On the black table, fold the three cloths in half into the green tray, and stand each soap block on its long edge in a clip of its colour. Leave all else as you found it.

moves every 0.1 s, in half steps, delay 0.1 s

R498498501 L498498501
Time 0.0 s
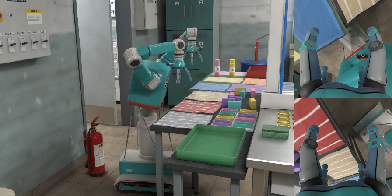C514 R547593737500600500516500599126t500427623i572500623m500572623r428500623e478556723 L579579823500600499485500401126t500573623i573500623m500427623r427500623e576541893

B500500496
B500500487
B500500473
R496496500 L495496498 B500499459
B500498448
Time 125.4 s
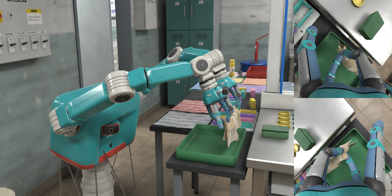C514 R569591520542589482418545536000t500494621i583500619m500508621r425500622e476559526 L590591570542589482582454465000t500505622i575500622m500492622r425500622e539550645

R489510505e486490489 L491512504
R489510505 L492512506
R491512504 L492512506
R495514502 L495512502
R496512502 L496512502
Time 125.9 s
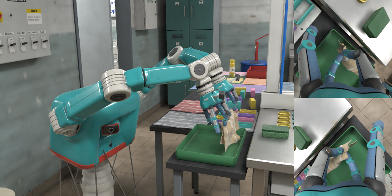C514 R567595521542589482418545536000t500494621i583500619m500508621r425500622e473557522 L588595571542589482582454465000t500505622i575500622m500492622r425500622e540549648

R498508501 L498510501
R502508499 L502508499
R504508498 L504508498
R504510500 L504508498
R504508500 L502508499
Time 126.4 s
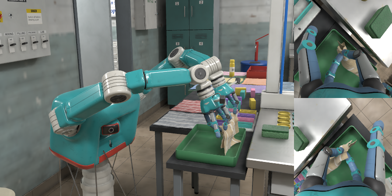C514 R568598520542589482418545536000t500494621i583500619m500508621r425500622e474558521 L589598571542589482582454465000t500505622i575500622m500492622r425500622e541550648

R504508498 L504508498
R504508498 L504510498
R504508498 L504508498
R502506499 L502506499
R502504499 L502504499
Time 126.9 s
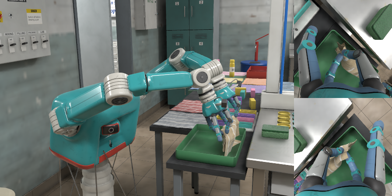C514 R569602520541589482418545536000t500494621i583500619m500508621r425500622e475560521 L591602570542589482582454465000t500505622i575500622m500492622r425500622e542552647

hold
R500500500 L500500500
hold
hold
hold
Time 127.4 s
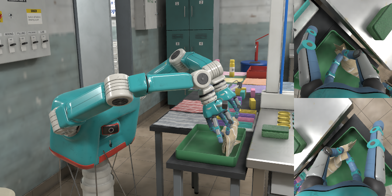C514 R569603520542589482418545536000t500494621i583500619m500508621r425500622e475561521 L591603570542589482582454465000t500505622i575500622m500492622r425500622e542553647

hold
hold
hold
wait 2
R500494500 L500494500
R502492499 L504492498
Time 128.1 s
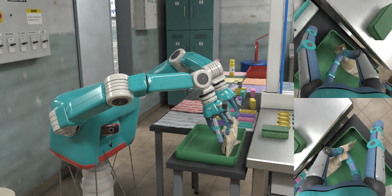C514 R569602520541589482418545536000t500494621i583500619m500508621r425500622e475561521 L591603570542589482582454465000t500505622i575500622m500492622r425500622e542553647

R506492499 L505492498
R509490496 L507490497
R511490495 L511490495
R511492495 L511492495
R512498497 L511498495
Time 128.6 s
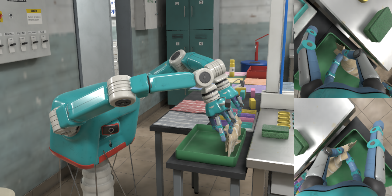C514 R572601519541589482418545536000t500494621i583500619m500508621r425500622e478562524 L593601569542589482582454465000t500505622i575500622m500492622r425500622e542554645

R512502497 L511502495
R505508498 L508508499
R500512500 L503512501
R496512502 L495512502
R493512503 L493512503
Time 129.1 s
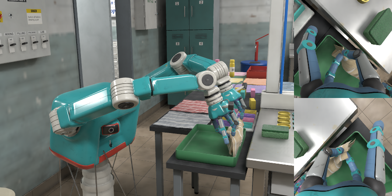C514 R574604518541589482418545536000t500494621i583500619m500508621r425500622e480565525 L596604568542589482582454465000t500505622i575500622m500492622r425500622e543556643

R490512502 L491512504
R488512503 L489512505
R488512507 L485512506
R484514507 L484514507501500502500
R482516508 L482516508
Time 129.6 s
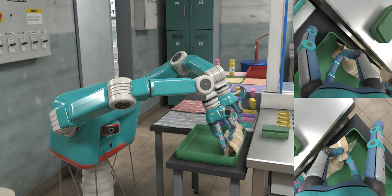C514 R572608519542589482418545536000t500494621i583500619m500508621r425500622e478564522 L593608569542589482582455465000t500505622i575500622m500492622r425500622e543556645

R482516508501498502500 L482516510
R482514508 L482516510
R480514509501500502500 L482514508501500502500
R481512506 L483512505
R485510506 L487508506
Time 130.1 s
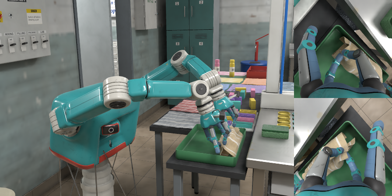C514 R567613521541590482418544535000t500494621i583500619m500508621r425500622e474562518 L588613571541590483582456464000t500505622i575500622m500492622r425500622e544555648

R491504504 L492504506
R495502502 L495502502
L496500502
hold
hold
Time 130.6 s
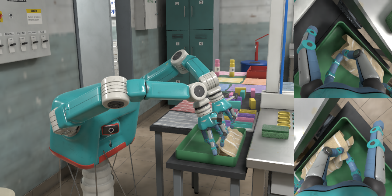C514 R565615521541590483418544536000t500494621i583500619m500508621r425500622e473562516 L587615572541590483582456464000t500505622i575500622m500492622r425500622e544554649

hold
R499492503 L498490501
R501484502 L501484502
R501474502 L503474501
R503466503 L503468501
